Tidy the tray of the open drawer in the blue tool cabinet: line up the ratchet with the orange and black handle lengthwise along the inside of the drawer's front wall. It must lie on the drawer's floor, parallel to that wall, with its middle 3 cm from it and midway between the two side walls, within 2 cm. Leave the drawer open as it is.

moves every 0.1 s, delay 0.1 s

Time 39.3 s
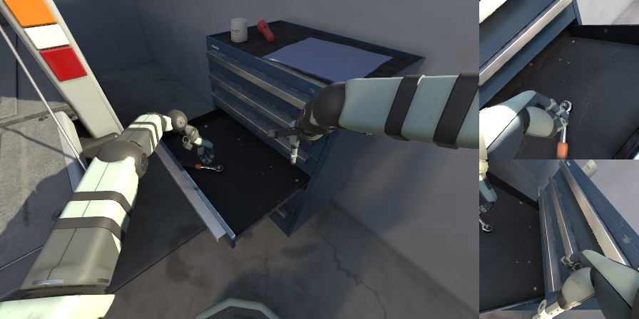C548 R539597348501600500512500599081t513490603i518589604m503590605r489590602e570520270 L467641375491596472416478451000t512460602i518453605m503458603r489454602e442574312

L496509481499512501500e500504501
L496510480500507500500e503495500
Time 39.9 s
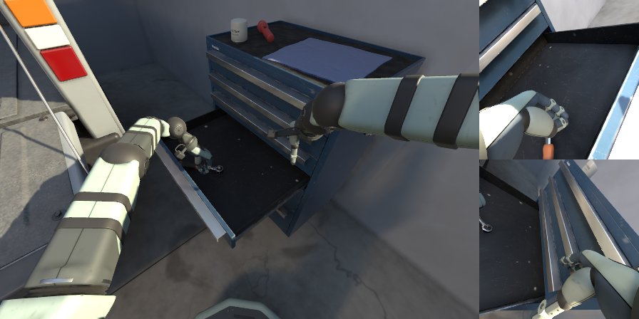C548 R539597348501600500512500599081t513490603i518589604m503590605r489590602e570520270 L465645368484595473408476468000t512460602i518453605m503458603r489454602e443574313

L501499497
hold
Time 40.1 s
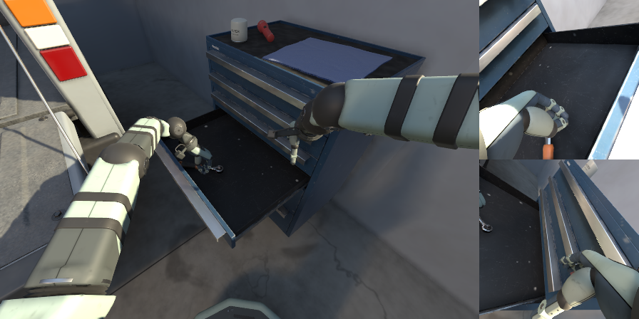C548 R539597348501600500512500599081t513490603i518589604m503590605r489590602e570520270 L465645367484595473408476468000t512460602i518453605m503458603r489454602e443574313

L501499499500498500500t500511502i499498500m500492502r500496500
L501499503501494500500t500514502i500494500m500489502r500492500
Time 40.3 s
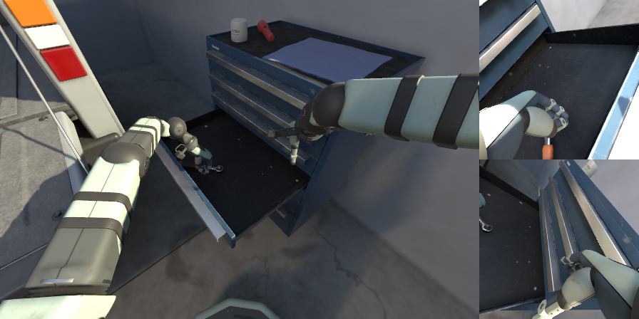C548 R539597348501600500512500599081t513490603i518589604m503590605r489590602e570520270 L465645367484595473409476468000t512460602i518453605m503458603r489454602e443574313

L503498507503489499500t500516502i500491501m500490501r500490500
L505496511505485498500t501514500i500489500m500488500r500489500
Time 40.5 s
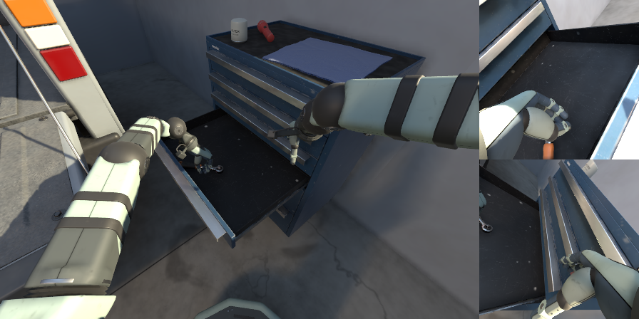C548 R539597348501600500512500599081t513490603i518589604m503590605r489590602e570520270 L465645369486595473410476462007t512470604i518450605m503450605r489449602e443574313

L506495513506483498500t500513500i500488500m500488500r500490500
L506495513506483498500t500510500i500491500m500489500r500491500
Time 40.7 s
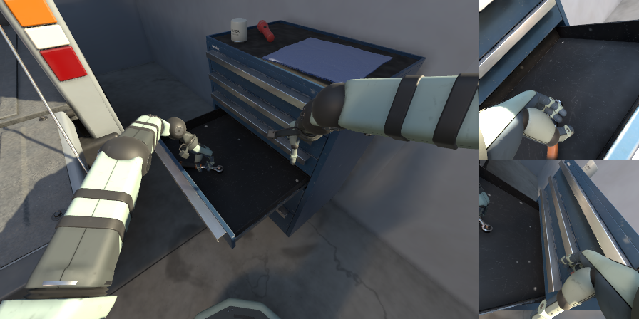C548 R539597348501600500512500599081t513490603i518589604m503590605r489590602e570520270 L466645371491596475415479451021t513478604i518443605m503445605r489443602e445570312

L506494513506483499500r500494500
L506494514505483499500m500497500
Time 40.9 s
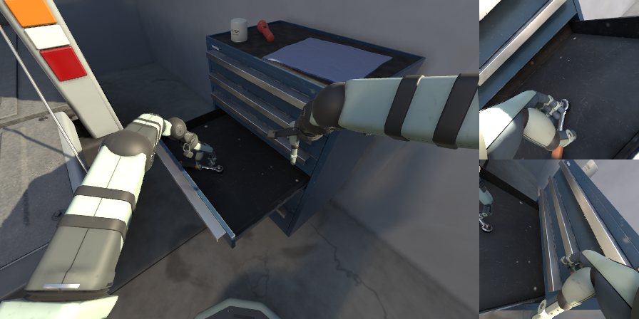C548 R539597348501600500512500599081t513490603i518589604m503590605r489590602e570520270 L468644374495597478421483441034t512484604i518437605m503437605r489437602e448566312

L506494514506483500500
L505495513506483500500
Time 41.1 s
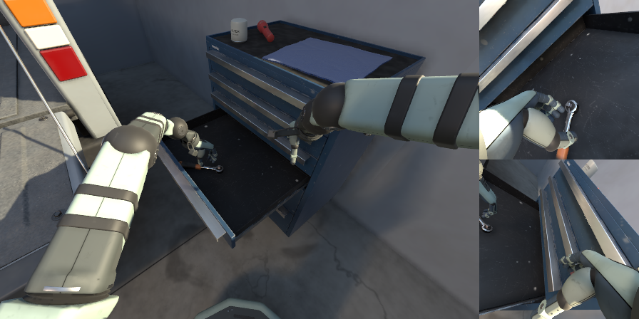C548 R539597348501600500512500599081t513490603i518589604m503590605r489590602e570520270 L469643378498598481430485431037t512485604i518436605m503436605r489435602e451563312

L505494512506483500500
L505495512506483501500
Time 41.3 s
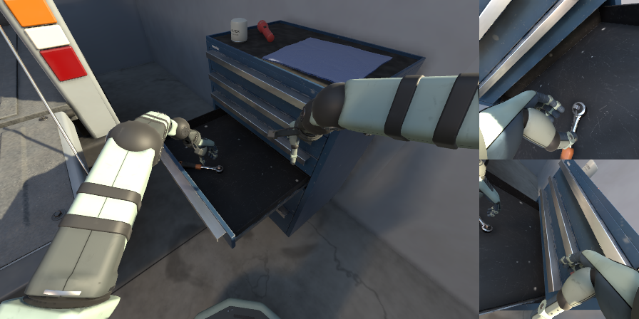C548 R539597348501600500512500599081t513490603i518589604m503590605r489590602e570520270 L470642381500599485439488422037t512486605i518436605m503436605r489435602e455560311

L505497511506483501500
L505498510506483501500
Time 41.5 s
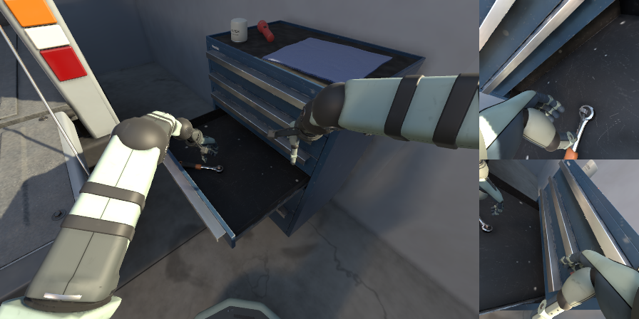C548 R539597348501600500512500599081t513490603i518589604m503590605r489590602e570520270 L471641384501599489449491415037t512486605i518436605m503436605r489435602e458558310

L504500508505483502500
L504501507505483502500
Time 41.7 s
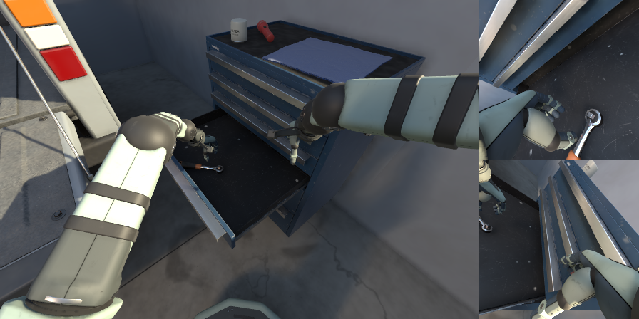C548 R539597348501600500512500599081t513490603i518589604m503590605r489590602e570520270 L472641386502600493460494409037t512486605i518436605m503436605r489435602e462556309

L504503505505485502500
L503504503504488502500
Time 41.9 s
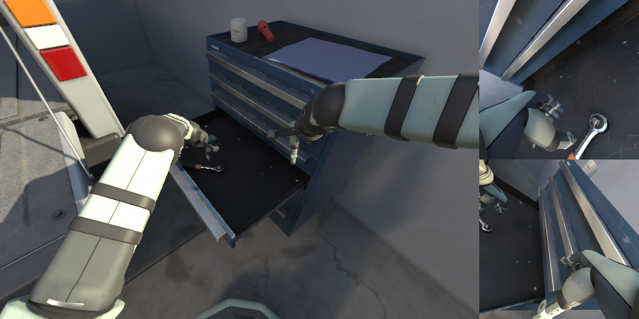C548 R539597348501600500512500599081t513490603i518589604m503590605r489590602e570520270 L473642388501600496472497404037t512486605i518436605m503436605r489435602e466555307

L501502502503492501500
L500501500
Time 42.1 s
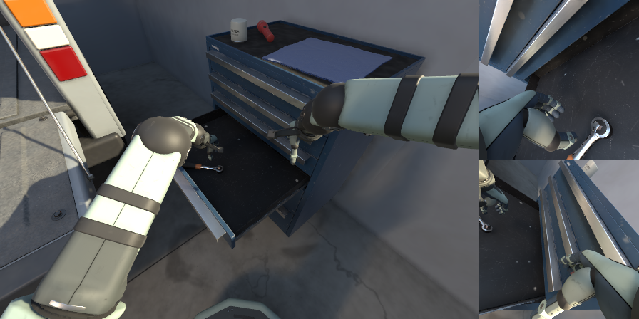C548 R539597348500600500512500599081t513490603i518589604m503590605r489590602e570520270 L473642388500600499479499402037t512486605i518436605m503436605r489435602e469555307

hold
hold
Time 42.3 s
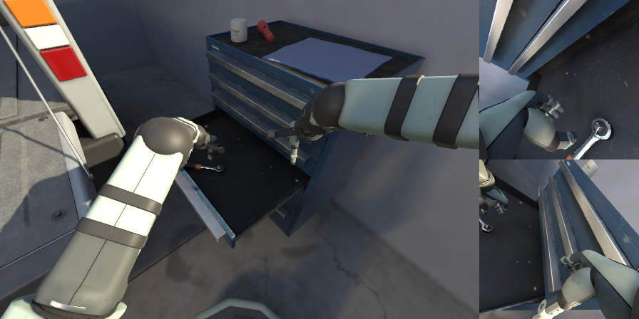C548 R539597348500600500512500599081t513490603i518589604m503590605r489590602e570520270 L473643389500600500481500402037t512486605i518436605m503436605r489435602e470555306

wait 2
L501500500
hold
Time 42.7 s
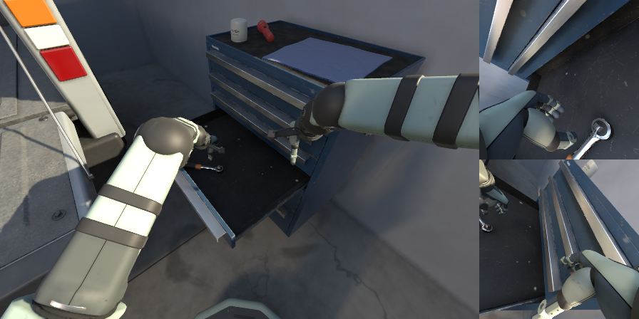C548 R539597348500600500512500599081t513490603i518589604m503590605r489590602e570520270 L473643389500600500481500402037t512486605i518436605m503436605r489435602e470555306

L501500499500499500500
L500499499
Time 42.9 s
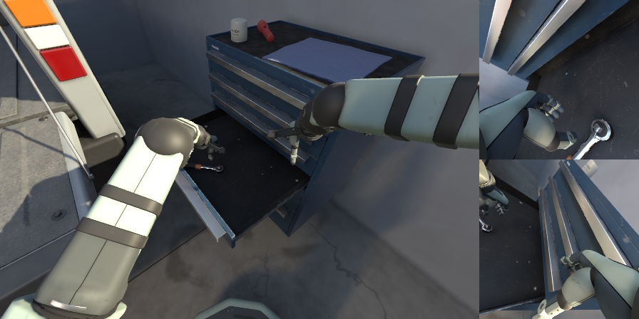C548 R539597348500600500512500599081t513490603i518589604m503590605r489590602e570520270 L474643389500600500481500402037t512486605i518436605m503436605r489435602e470556306

hold
L499500498
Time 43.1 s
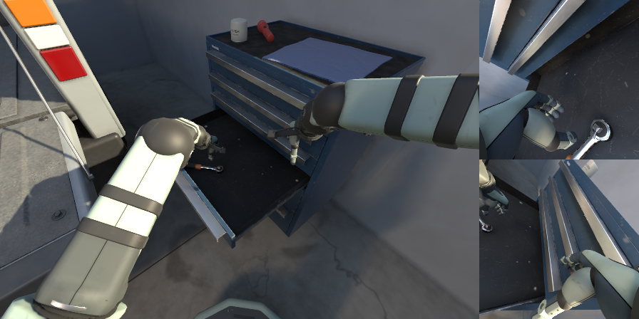C548 R539597348500600500512500599081t513490603i518589604m503590605r489590602e570520270 L474643389500600500482500402037t512486605i518436605m503436605r489435602e470556306

L494506493
L489512488500499500500
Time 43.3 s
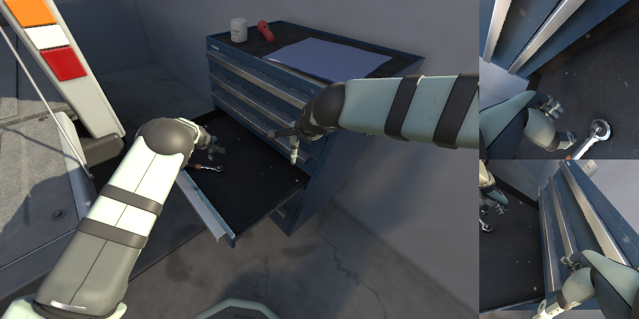C548 R539597348500600500512500599081t513490603i518589604m503590605r489590602e570520270 L473643388500600500482500402037t512486605i518436605m503436605r489435602e470556306

L487518486500498500500
L488522487500498500500
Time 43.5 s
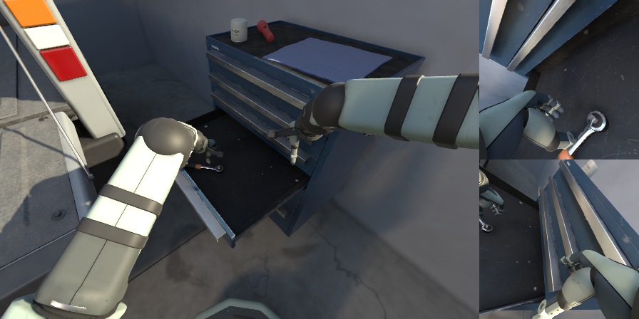C548 R539597348500600500512500599081t513490603i518589604m503590605r489590602e570520270 L471646386500600500483500402037t512486605i518436605m503436605r489435602e470556306

L492525490
L495523494500499500500
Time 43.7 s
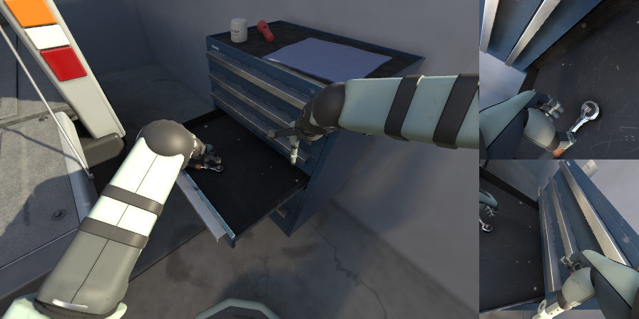C548 R539597348500600500512500599081t513490603i518589604m503590605r489590602e570520270 L468652383500600500484500401037t512486605i518436605m503436605r489435602e470557307

L498518497
L499512498
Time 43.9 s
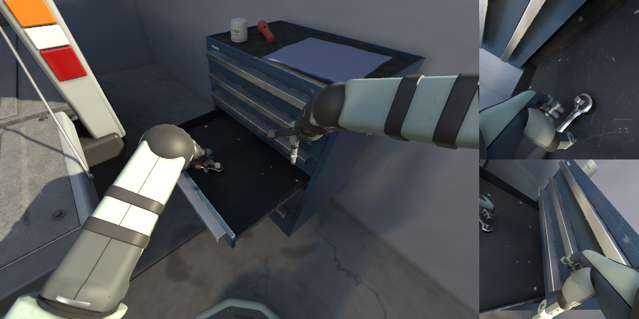C548 R539597348500600500512500599081t513490603i518589604m503590605r489590602e570520270 L468656383500600499484499401037t512486605i518436605m503436605r489435602e470560308

hold
L500502499
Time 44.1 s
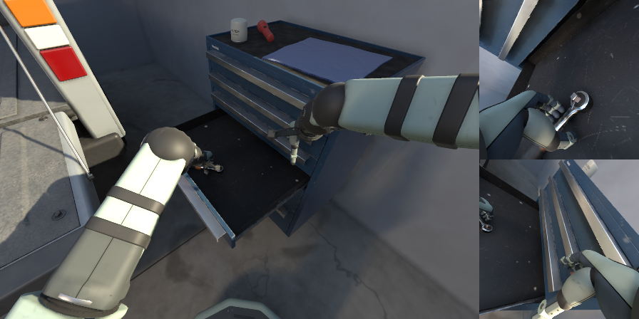C548 R539597348500600500512500599081t513490603i518589604m503590605r489590602e570520270 L468658383500600500484500401037t512486605i518436605m503436605r489435602e469562308

hold
Li499499500
L500501498t501500500
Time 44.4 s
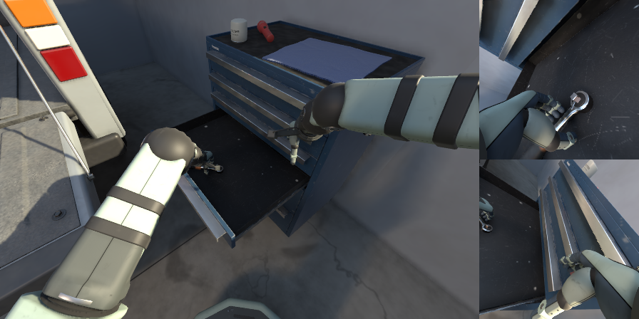C547 R539597348500600500512500599081t513490603i518589604m503590605r489590602e570520271 L468658383500600500484500401037t512486604i518437605m503436605r489435602e469562309

L500498498i499498500e504502499
L500496499i500498500
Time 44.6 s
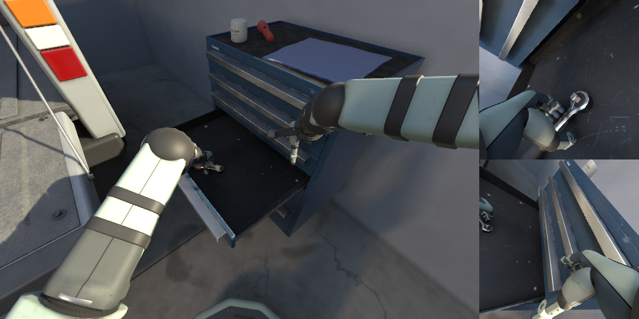C548 R539597348500600500512500599081t513490603i518589604m503590605r489590602e570520270 L468658383500600500484500401037t512486604i517436605m503436605r489435602e469562308

hold
Li501500500
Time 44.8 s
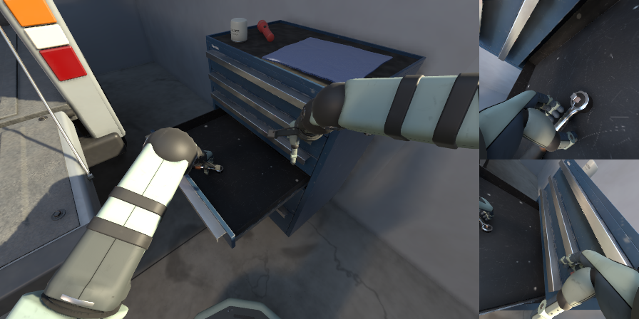C548 R539597348500600500512500599081t513490603i518589604m503590605r489590602e570520270 L468657382500600499484499401038t513486604i517435605m503436605r489435602e471562308

L500498499
Li500501500
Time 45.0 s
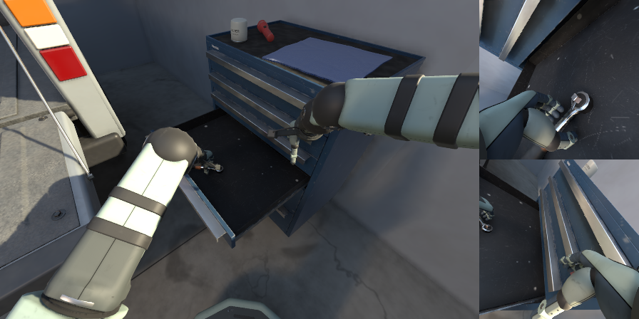C548 R539597348500600500512500599081t513490603i518589604m503590605r489590602e570520270 L468657383500600499485499401038t513486604i518435605m503436605r489435602e471562308

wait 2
Lt501487500i500510500m500510501r500511500
Lt501481500i501508501
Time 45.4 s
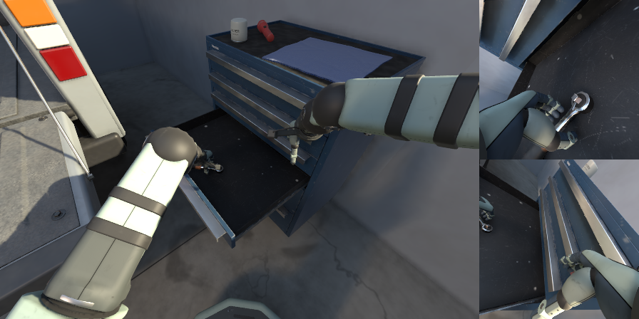C548 R539597348500600500512500599081t513490603i518589604m503590605r489590602e570520270 L468657383500600499485499401038t513486604i518435605m503436605r489435602e471561308

Lt501483500i501508501m500510501
Li500509500m500508499
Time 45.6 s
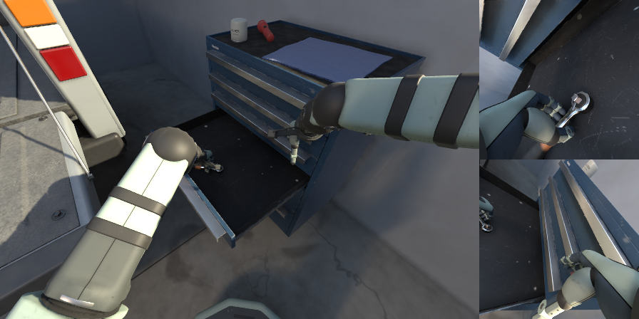C548 R539597348500600500512500599081t513490603i518589604m503590605r489590602e570520270 L468657383500600500485500401018t514474605i518442606m503444606r489444602e471561308

Lt500494499i499509499
Lt500492498m500507498
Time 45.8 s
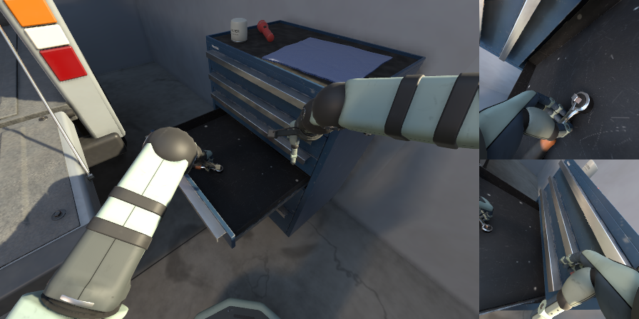C548 R539597348500600500512500599081t513490603i518589604m503590605r489590602e570520270 L468657383500600500484500401012t514471605i518447606m503446606r489445602e471561308

Lt500487496i499509498r500501500
Lt501483494i499512497
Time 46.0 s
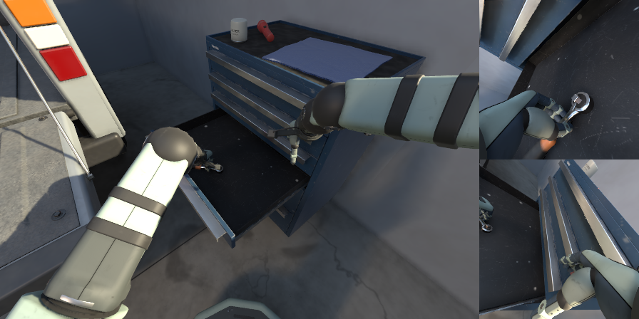C548 R539597348500600500512500599081t513490603i518589604m503590605r489590602e570520270 L468657383500600500484500401011t514471605i518448606m503447606r489446602e471561308

Lt501479492m501506498
Lt501476490
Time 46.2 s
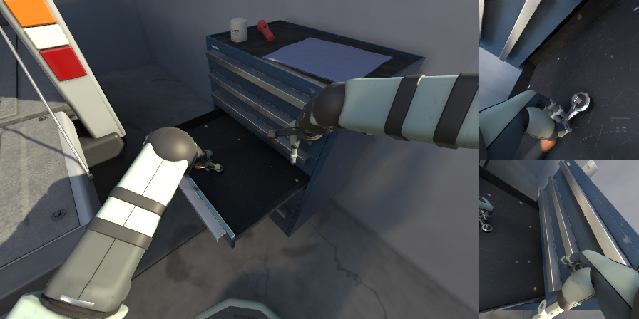C548 R539597348500600500512500599081t513490603i518589604m503590605r489590602e570520270 L468657383500600500484500401010t513470605i517448607m503447606r489446602e471561308

Lt501474489
hold
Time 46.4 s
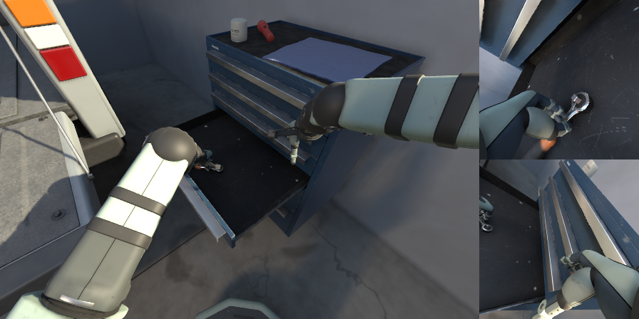C548 R539597348500600500512500599081t513490603i518589604m503590605r489590602e570520270 L468657383500600500484500401009t513470605i517448607m503447607r489446602e471561308

L499498499
L499489499500501501500
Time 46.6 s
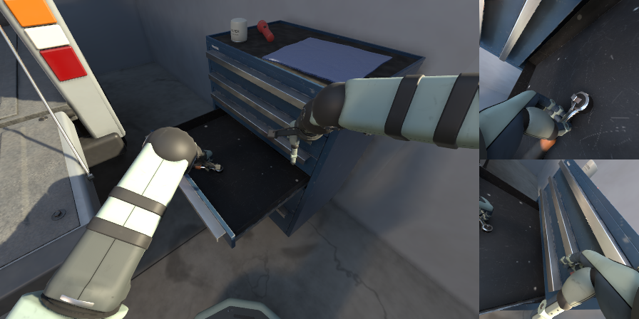C548 R539597348500600500512500599081t513490603i518589604m503590605r489590602e570520270 L468657383500600500484500401009t513469605i517448607m503447607r489445603e471561308

L499477499499503501500
L500467498497509501500
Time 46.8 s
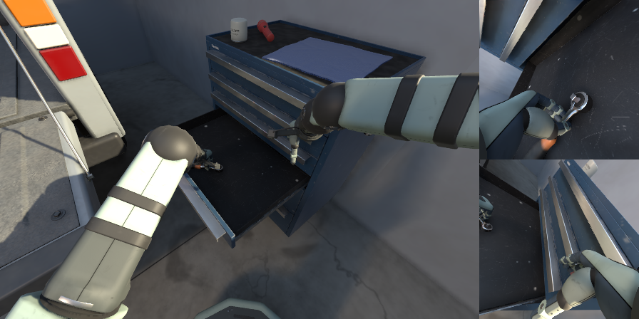C548 R539597348500600500512500599081t513490603i518589604m503590605r489590602e570520270 L468655382499600499483499401009t513468605i517447607m503446607r489445603e471560307

L500464495495515501500
L499468493494518502500
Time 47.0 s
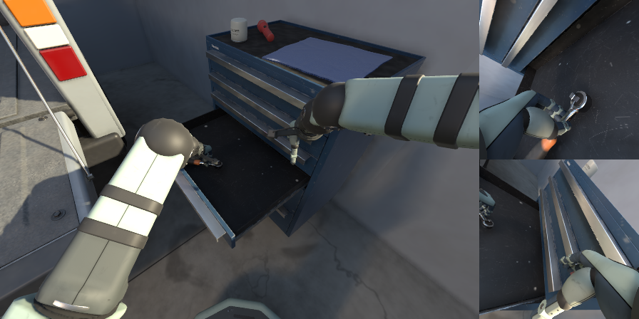C548 R539597348500600500512500599081t513490603i518589604m503590605r489590602e570520270 L468648382498600496476496403009t513468605i517446607m503446607r489445603e470556306

L499476491494518502500
L499484489494518503500
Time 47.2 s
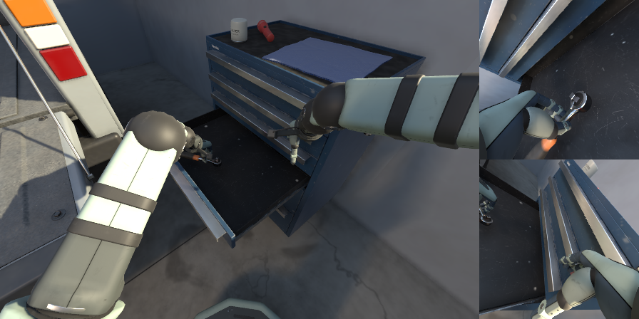C548 R539597348501600500512500599081t513490603i518589604m503590605r489590602e570520270 L467642380496600493463492407009t513468605i517446607m503446607r489445603e468552306

L499489488494519503500
L499495485494519504500
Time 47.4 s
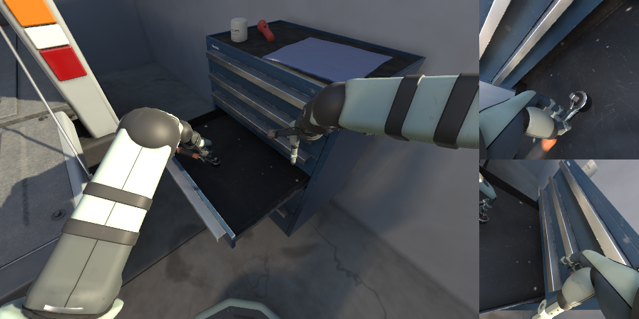C548 R539597348501600500512500599081t513490603i518589604m503590605r489590602e570520270 L467639378493599489452487413009t513468605i517446607m503446607r489445603e466551306

L498500484494518504500
L499505483495518504500
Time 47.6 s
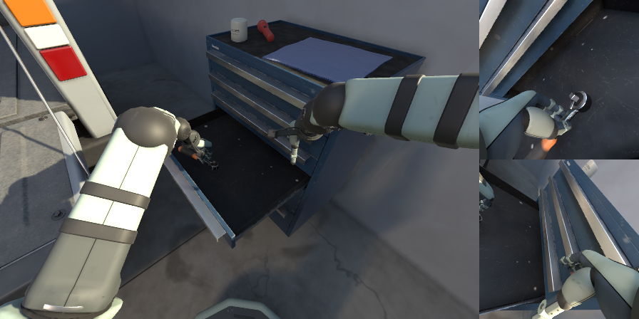C548 R539597348501600500512500599081t513490603i518589604m503590605r489590602e570520270 L467639375488598486441482421009t513468605i517446607m503445607r489445603e464551306

L499509482495517504500
L498513483497513504500
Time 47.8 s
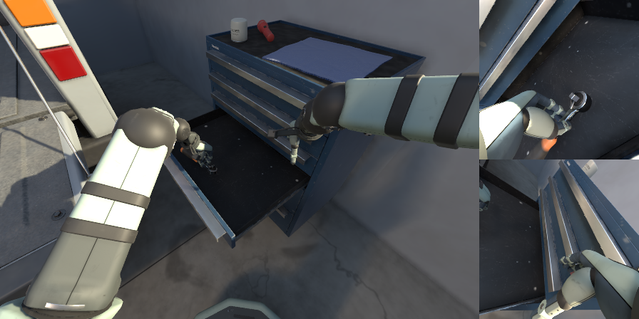C548 R539597348500600500512500599081t513490603i518589604m503590605r489590602e570520270 L466640371484597485432478430009t513467605i517446607m503445607r489445603e464552307

L498514485498508502500
L499509490
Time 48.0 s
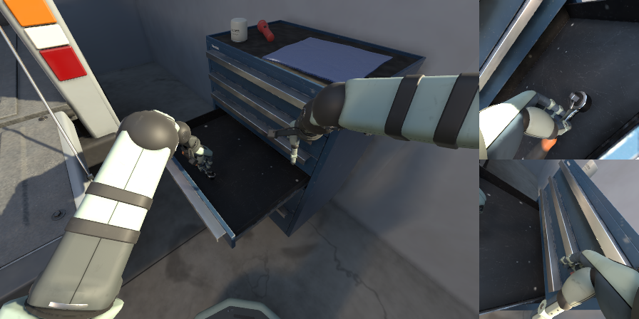C548 R539597348500600500512500599081t513490603i518589604m503590605r489590602e570520270 L466643368480597484427474437009t513467605i517446607m503445607r489445603e464553307

L500502496500501500500
hold
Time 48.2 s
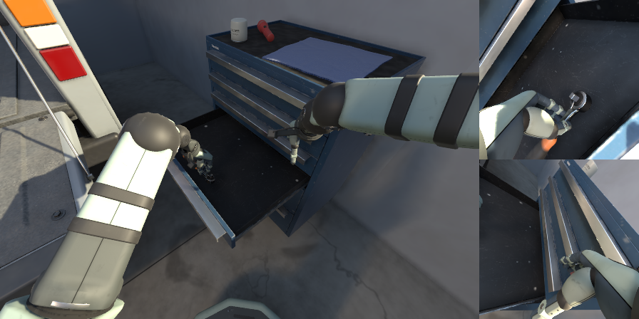C548 R539597348500600500512500599081t513490603i518589604m503590605r489590602e570520270 L465645367480597484426474438009t513467605i517446607m503445607r489445603e465554307

hold
L497506496500501500500
L493515493499503500500
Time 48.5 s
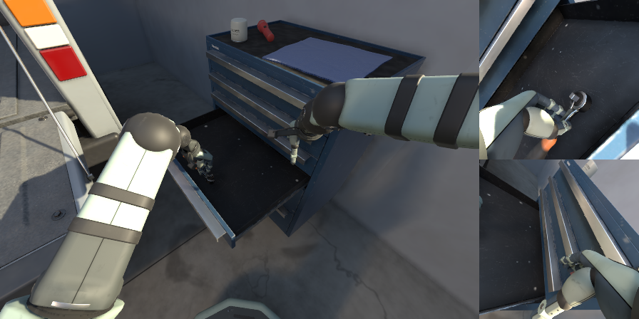C548 R539597348500600500512500599081t513490603i518589604m503590605r489590602e570520270 L465645367479597484426474439009t513467605i517446607m503445607r489445603e465554307

L492521491499504499500
L493521493500503499500
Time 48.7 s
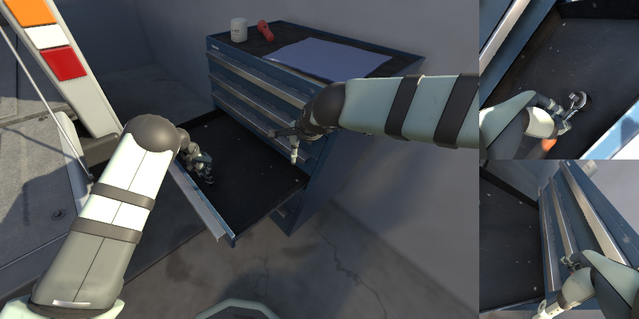C548 R539597348500600500512500599081t513490603i518589604m503590605r489590602e570520270 L464648365479596484424474440009t513467605i517446607m503445607r489445603e464556308

L495516495
L497509497
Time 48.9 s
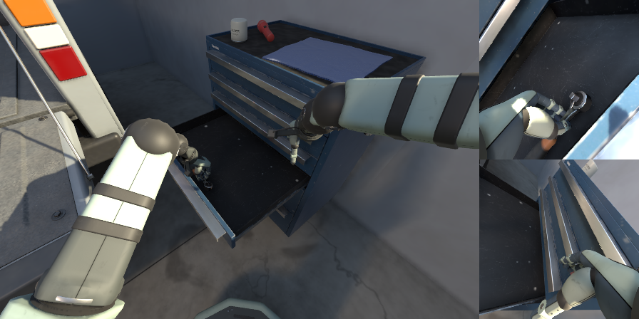C548 R539597348501600500512500599081t513490603i518589604m503590605r489590602e570520270 L463653364480597484423474442009t513467605i517446607m503445607r489445603e463558309

L500504498
hold
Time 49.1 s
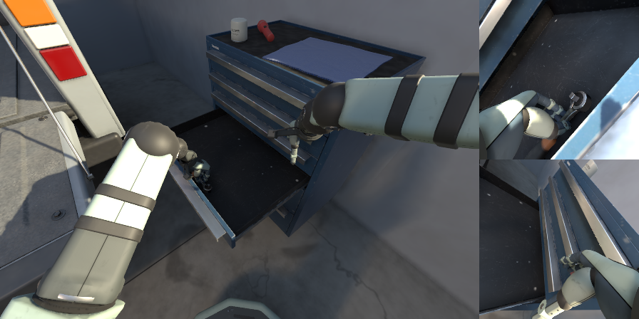C548 R539597348501600500512500599081t513490603i518589604m503590605r489590602e570520270 L462656364480597484423474442009t513467605i517446607m503445607r489445603e463560309

hold
hold
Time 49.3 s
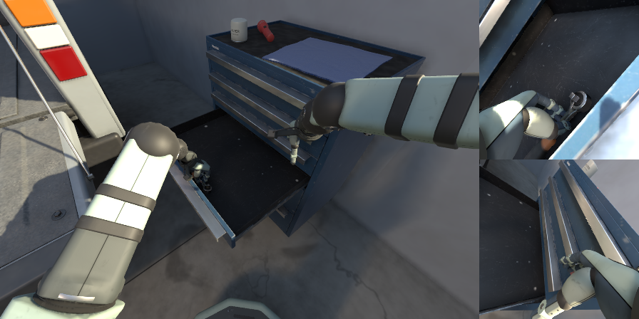C548 R539597348500600500512500599081t513490603i518589604m503590605r489590602e570520270 L462656364480597484423474442009t513468605i517446607m503445607r489445603e463560310

Lt499513500i501492500m500498500r500493500
Lt499516498m500497500r500489500
Lt500514497m500496500r500489499
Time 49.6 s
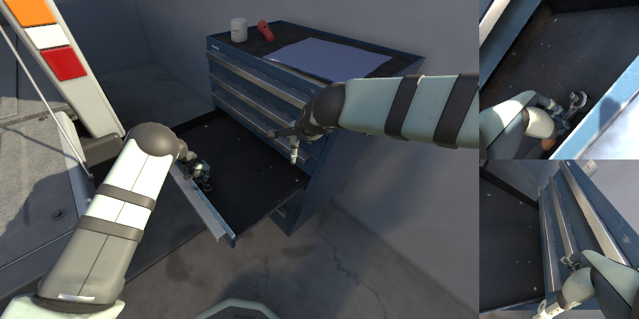C548 R539597348500600500512500599081t513490603i518589604m503590605r489590602e570520270 L462656364480597484423474442010t513468605i517446607m503445607r489444603e463560310

L500499499t500513498i500494499m500498500r500497500
Lt500502500i500500498m500500499r500503500
